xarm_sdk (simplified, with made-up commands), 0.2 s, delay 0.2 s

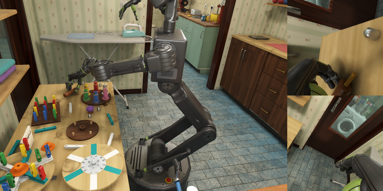R 287 -400 1207, 0 0 -100, 100 0 0, 96, tips 15 -12 123, 21 106 124, 4 106 125, -13 107 122, -28 104 102. L 599 -8 803, 17 50 -85, -95 33 0, 31, tips 15 -24 124, 24 -69 125, 6 -70 125, -10 -40 66, -21 -39 59. Base. Camera 106 1141 1437, 2 -87 -49, -100 -6 5
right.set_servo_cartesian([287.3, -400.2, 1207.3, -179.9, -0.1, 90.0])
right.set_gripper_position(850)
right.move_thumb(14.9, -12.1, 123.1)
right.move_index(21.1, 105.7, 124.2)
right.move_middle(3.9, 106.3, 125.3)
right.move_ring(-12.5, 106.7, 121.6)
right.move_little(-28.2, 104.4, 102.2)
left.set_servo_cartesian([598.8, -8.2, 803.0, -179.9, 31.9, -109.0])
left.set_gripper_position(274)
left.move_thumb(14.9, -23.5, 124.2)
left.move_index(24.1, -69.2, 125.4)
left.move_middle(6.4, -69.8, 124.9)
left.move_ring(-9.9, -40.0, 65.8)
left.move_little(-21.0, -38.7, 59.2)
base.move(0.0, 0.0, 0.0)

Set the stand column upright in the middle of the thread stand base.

right.set_servo_cartesian([287.4, -400.6, 1207.3, -180.0, -0.1, 90.0])
left.set_servo_cartesian([598.7, -8.7, 802.9, -179.9, 31.9, -109.1])
left.set_gripper_position(58)
left.move_thumb(16.2, -34.8, 122.0)
left.move_index(22.8, -59.9, 124.3)
left.move_middle(6.4, -61.4, 123.9)
left.move_ring(-10.0, -40.1, 65.6)
left.move_little(-20.7, -38.7, 59.2)
